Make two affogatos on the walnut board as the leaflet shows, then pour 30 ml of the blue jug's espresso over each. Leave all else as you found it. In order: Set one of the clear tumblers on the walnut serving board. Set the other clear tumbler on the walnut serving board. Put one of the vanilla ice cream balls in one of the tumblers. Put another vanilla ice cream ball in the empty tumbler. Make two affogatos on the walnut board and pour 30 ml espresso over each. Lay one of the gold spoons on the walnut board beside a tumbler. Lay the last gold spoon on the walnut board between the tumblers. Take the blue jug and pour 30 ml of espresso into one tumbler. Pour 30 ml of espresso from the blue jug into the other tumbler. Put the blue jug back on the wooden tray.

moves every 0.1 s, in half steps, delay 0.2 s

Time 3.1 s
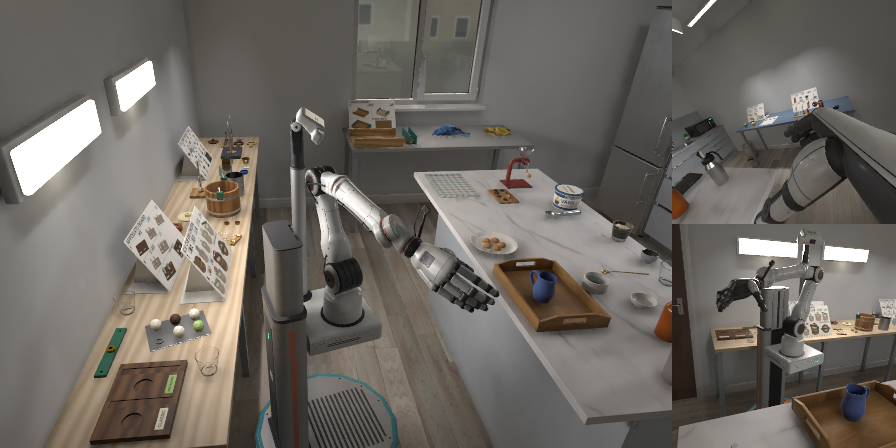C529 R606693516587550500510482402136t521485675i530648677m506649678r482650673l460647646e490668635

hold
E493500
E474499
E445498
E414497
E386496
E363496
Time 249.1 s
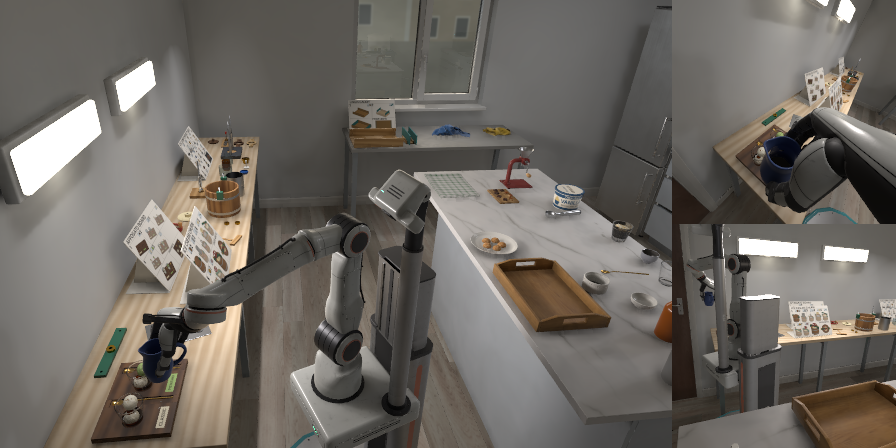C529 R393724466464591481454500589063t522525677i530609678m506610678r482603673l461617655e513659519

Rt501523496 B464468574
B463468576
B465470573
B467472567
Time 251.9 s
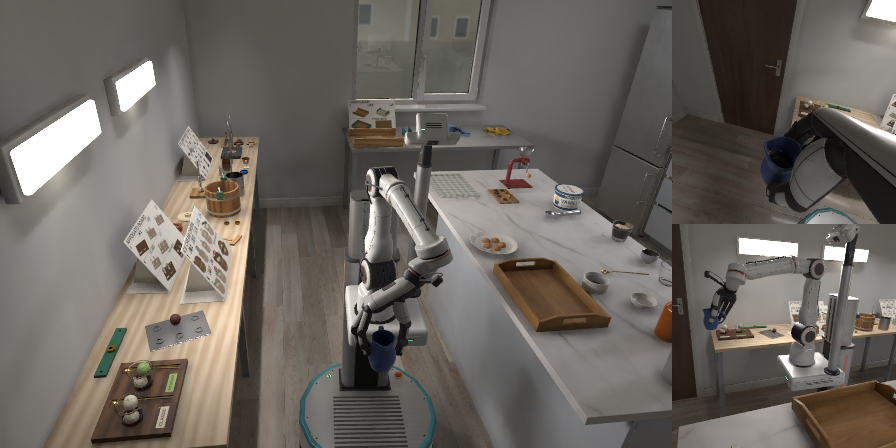C529 R538723480501591459400500498063t521525677i530609678m506610678r482603673l461617655e543659611

B484511530
B476515543
B470518554
B466520562
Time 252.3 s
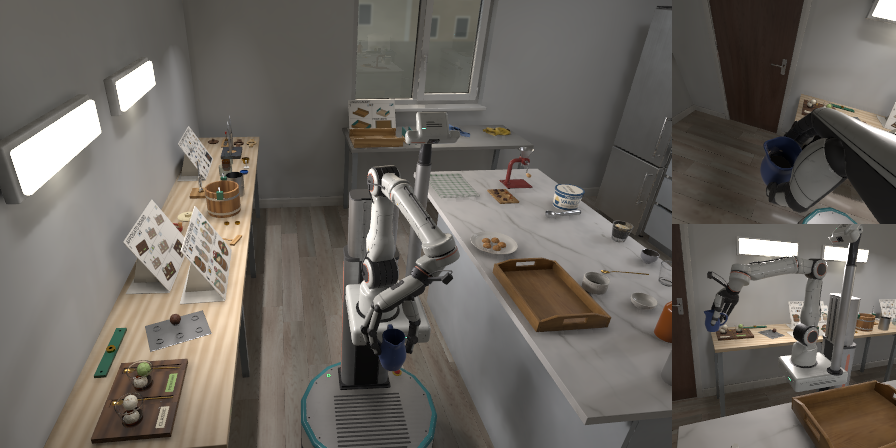C529 R547724483504591460400501492063t521525677i530609678m506610678r482603673l461617655e545659614

B463522569
Rt502524496 B461523573
B459524576
B460524574
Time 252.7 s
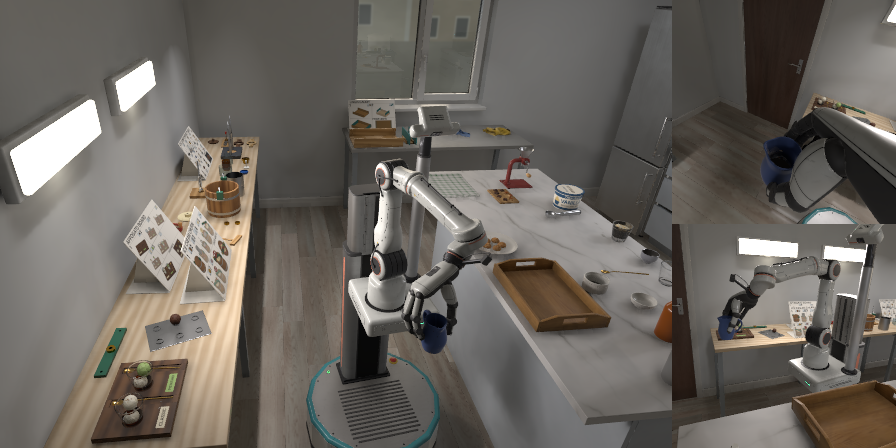C529 R580724501511591461403500474063t521525677i530609678m506610678r482603673l461617655e554659630

B462523571
B465521565
B469519558
B476515546
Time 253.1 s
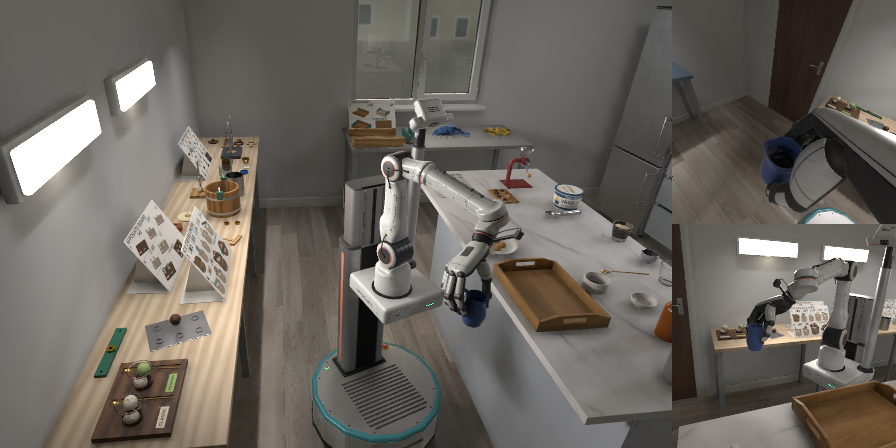C529 R614723531519591464411500454063t521525677i530609678m506610678r482603673l461617655e560659650

B482511535
B488507522
B495503509
hold
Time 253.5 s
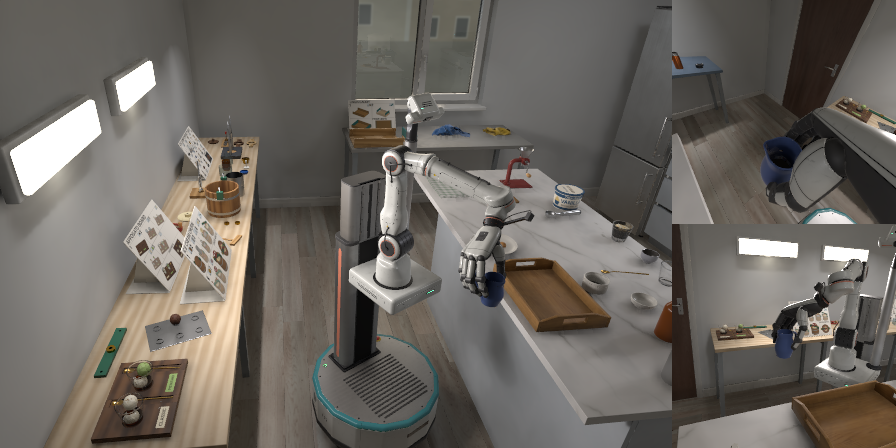C529 R632723554524591467419500441063t521525677i530609678m506610678r482603673l461617655e562659664

hold
hold
hold
Rt503524495
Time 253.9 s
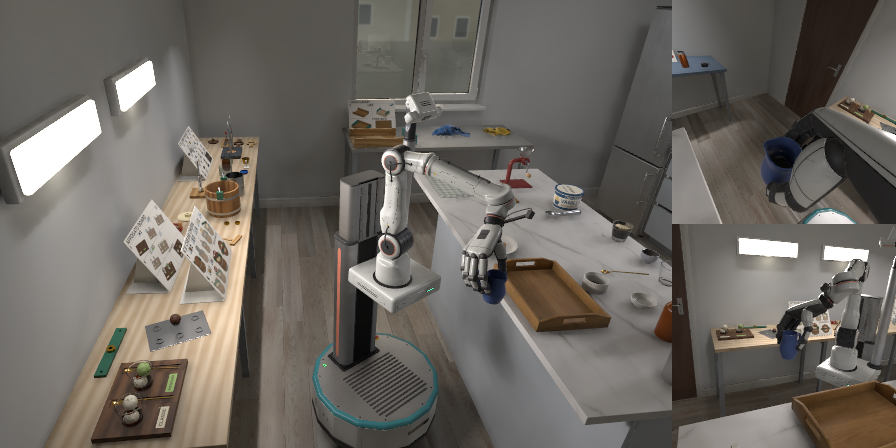C529 R634724556525591468420500440063t521525677i530609678m506610678r482603673l461617655e561659665

R502498504
R522498515500504500500
R546498529500506500500
R570500544500508500500
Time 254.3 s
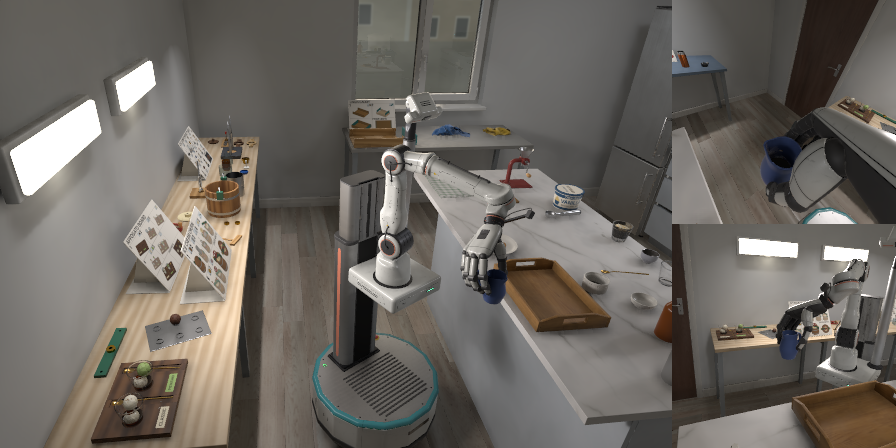C529 R634724556525591468420500440063t522525677i530609678m506610678r482603673l461617655e562659665

R582500551500510500500
R590500554500512500500
R591500555500512500500
R591500555501510498500
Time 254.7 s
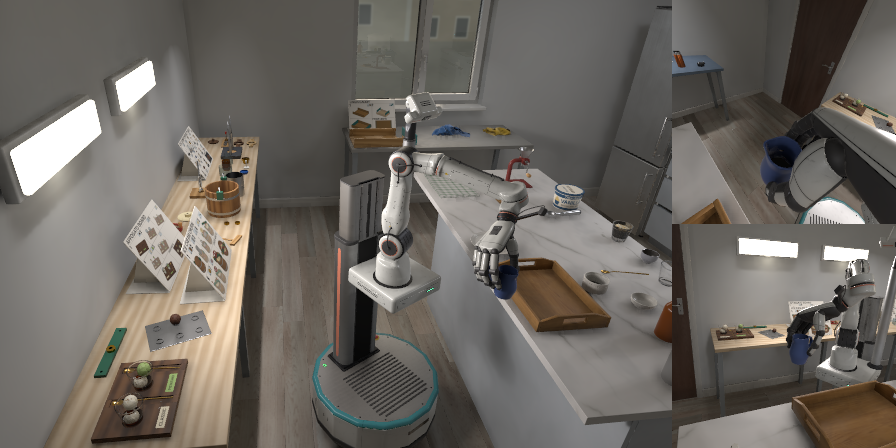C529 R647724564522591466416500445063t522525677i530609678m506610678r482603673l461617655e569658660

R589500556501510498500
R590500557501510498500
R589500556501510498500
R590502554500510497500
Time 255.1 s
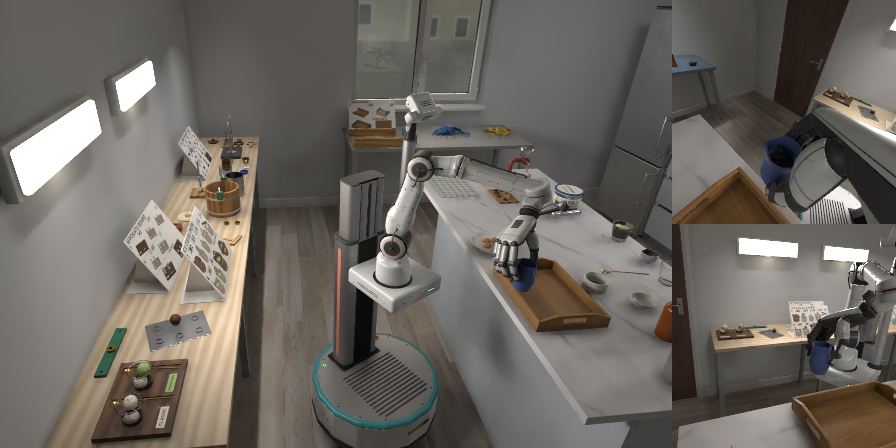C529 R667724576518591463412499453063t522525677i530609678m506610678r482603673l461617655e586661654

R588508553500510497500
R573530546501508498500
R552552534
R529560518
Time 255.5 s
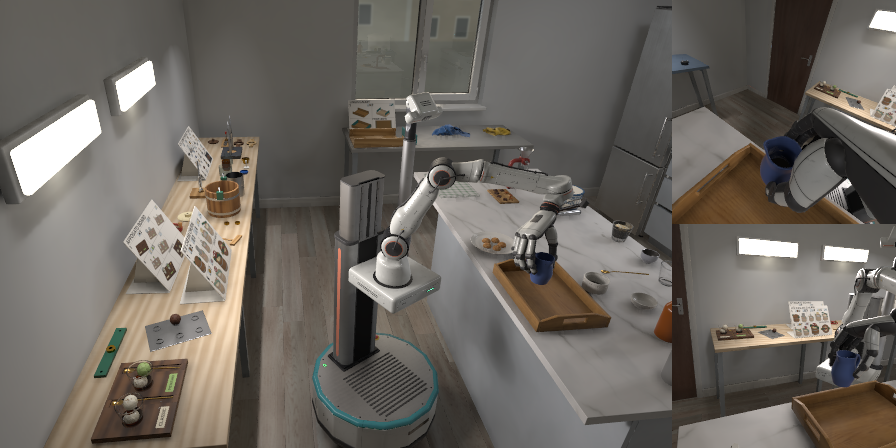C529 R687725588515591462408499461063t522525677i530609678m506610678r482603673l461617655e605668653

R512560510
R503558505t501523496
R499552504
R496536502
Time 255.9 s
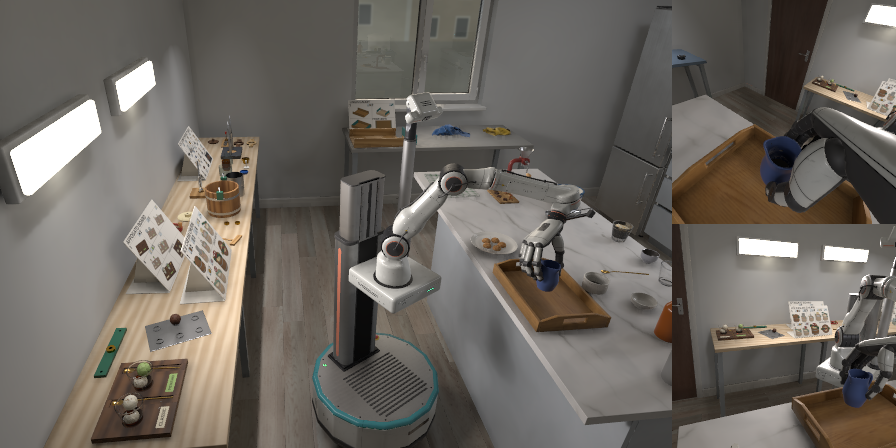C529 R695738593514591462407499463063t522525677i530609678m506610678r482603673l461617655e614673653

R494524501
R496516499
R497512500
R497506500
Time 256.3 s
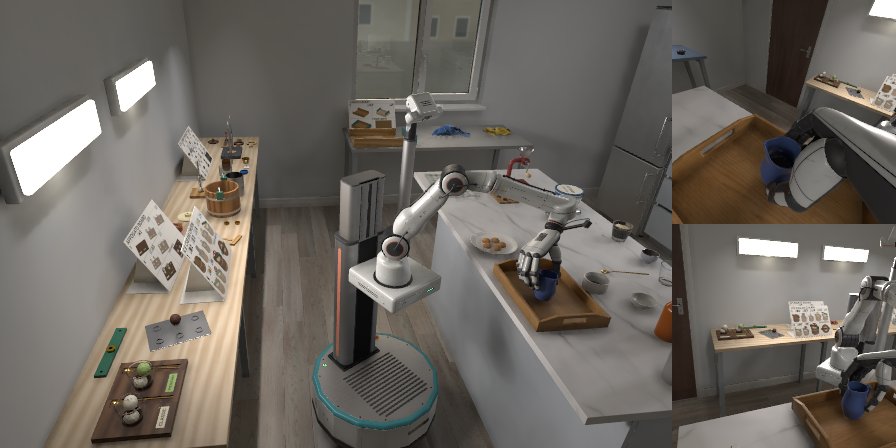C529 R695748593515591462407500463063t522525677i530609678m506610678r482603673l461617655e614673653

hold
hold
Rt500512498i500493499m500495499
R497498500t499500500i500500501m500500501
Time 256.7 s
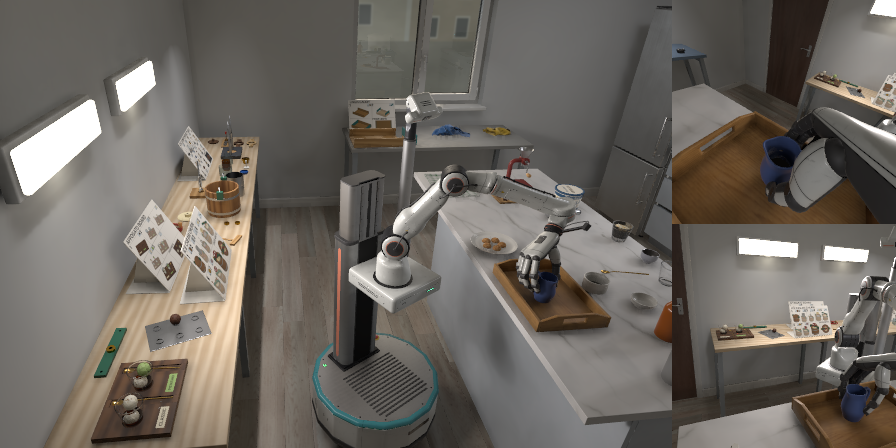C529 R695750593515591462407500462063t522525677i530609678m506610678r482603673l461617655e615674653

R497496500t500499500i500501500m500501500r500501500l500501500
R497494500t500499500i500502500m500502500r500502500l500502500
R497494500t500499500i500502500m500502500r500503500l500503500
R497492500t500498500i500503500m500503500r500503500l500503500
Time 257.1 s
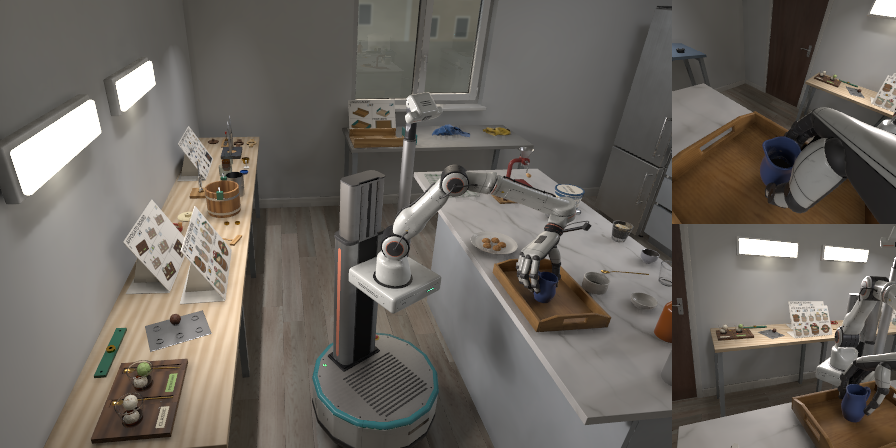C529 R695749593515591462407500462066t522523677i530610679m506610679r482603673l461617655e615674652

R497492500t500491500i500508500m500508500r500512500l500507500
R496488502t500487500i500512500m500513500r500517500l501508499
R492472509t500484500i500516500m500516500r500519500l501510497
R489452520t500486500i500513500m500513500r500516499l500512495
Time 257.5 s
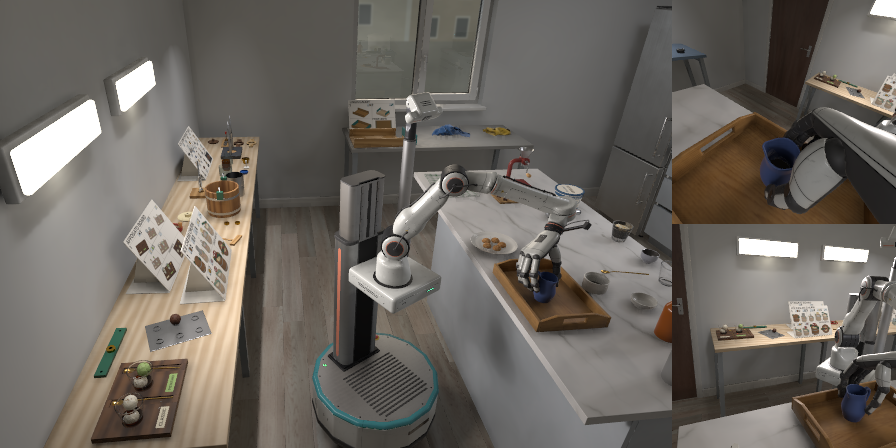C529 R696748593515591462407500462074t522520677i530615678m506615678r482609673l461623655e615674653

R487442526m500507499l499508497
R484444526
R480444528l500499501
R475444528l500497501
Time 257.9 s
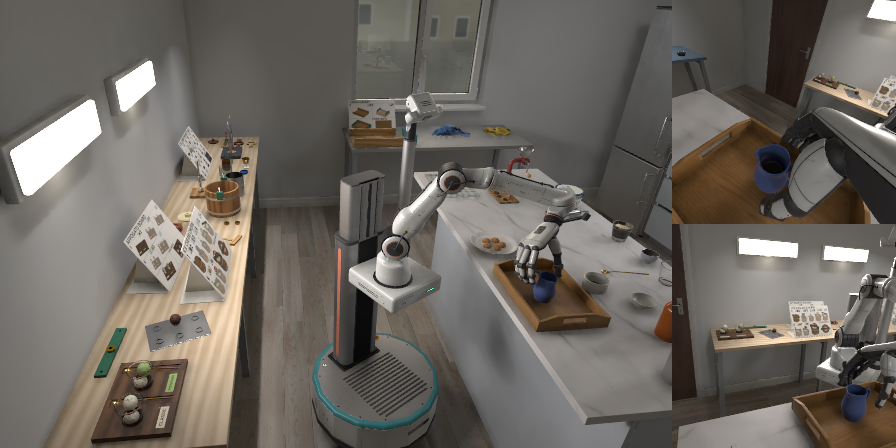C529 R694740597515591462407500462109t522502677i530632679m506632678r482631672l461637651e612671654

R462442534
R450442537500502500500
R439438541
R435444540
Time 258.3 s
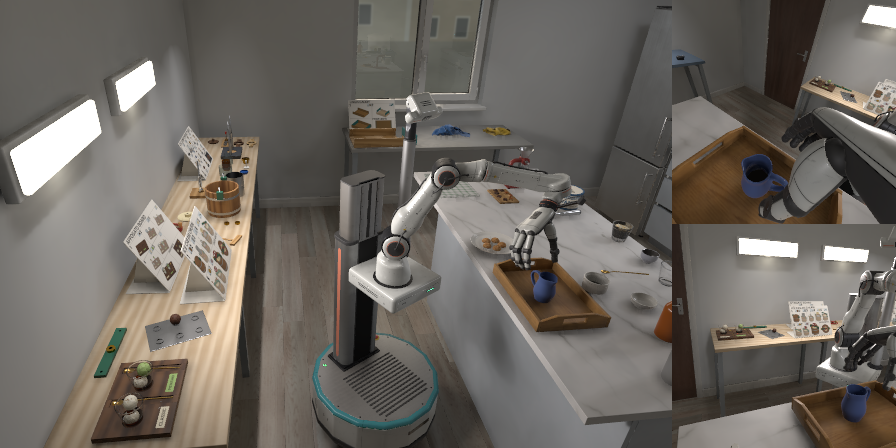C529 R689728603515591462407500462111t522500677i530632679m506632678r482632672l462631653e605668657

R434448537
R441454535
R453466526
R468476518
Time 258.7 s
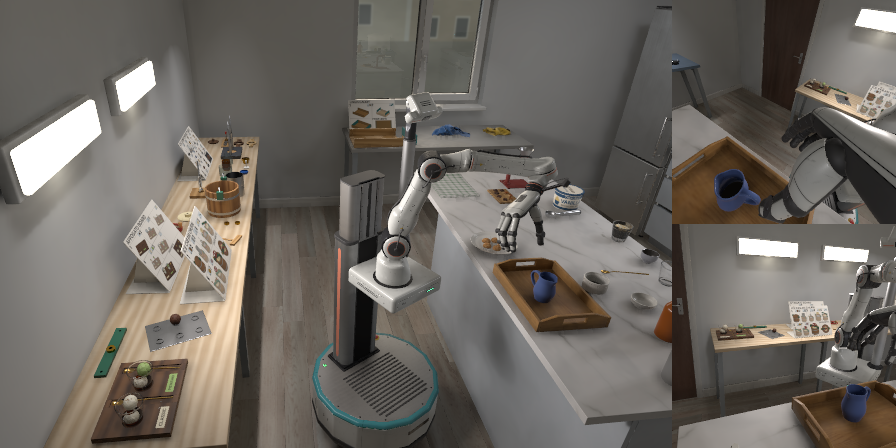C529 R676715612516591462407501462111t522500677i530632679m506633678r482632672l462629654e592662660

R482488506
hold
hold
R498500499
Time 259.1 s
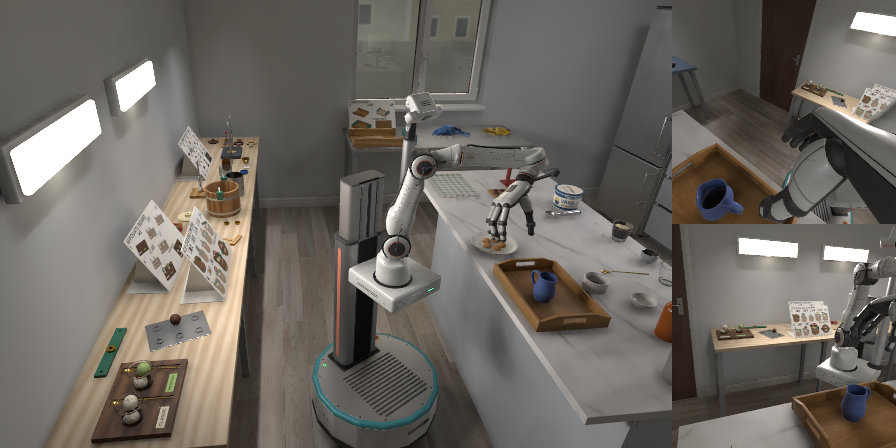C529 R669709617516591462407501463111t522500677i530632679m506633678r482632672l462629654e585660661

hold
hold
hold
hold
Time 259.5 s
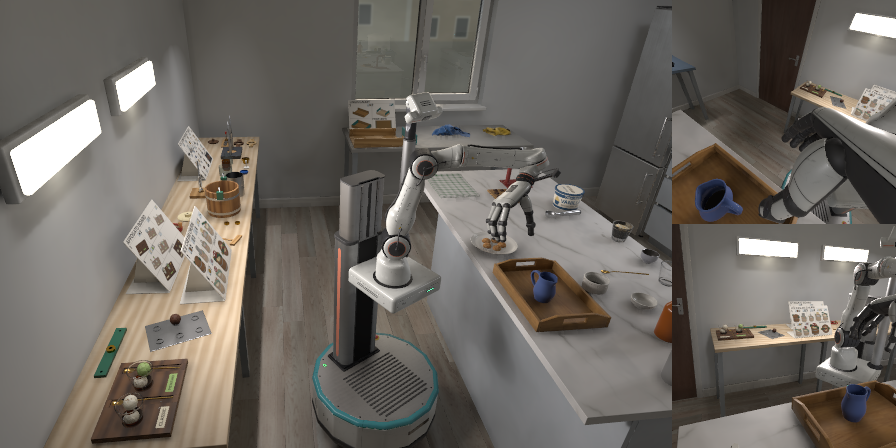C529 R669710616515591462407500463111t522500677i530632679m506633678r482632672l462629654e585661661

hold
hold
hold
hold
